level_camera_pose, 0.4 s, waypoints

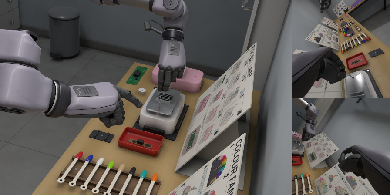R -19 467 636, 44 88 20, 79 -48 38, 0, tips 32 78 95, 26 110 122, 5 41 64, -11 37 59, -27 36 54. L 108 598 1030, 0 100 0, 4 0 100, 5, tips 15 -38 124, 22 -59 125, 5 -56 125, -12 -43 56, -28 -40 51. Base. Camera 759, 5 53 85, 100 -10 0
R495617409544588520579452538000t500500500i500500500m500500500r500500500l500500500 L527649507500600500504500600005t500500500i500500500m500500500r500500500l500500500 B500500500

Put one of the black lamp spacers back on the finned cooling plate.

Rt500501500 L527654508500600500504500600000t501489496i499506498m500505497l500501500
